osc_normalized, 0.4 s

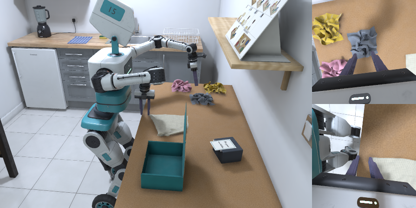R 242 11 818, 0 -1 -100, 100 3 0, 36. L 579 297 943, 20 1 -98, 3 -100 0, 56. Base. Camera 515 -1454 1673, -12 88 -47, 99 14 0

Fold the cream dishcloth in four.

[0.017, -0.001, 0.154, 0.008, 0.003, -0.030, 0.43, 0.000, 0.000, 0.000, 0.000, 0.000, 0.000, 0.12, 0.000, 0.000, 0.000]
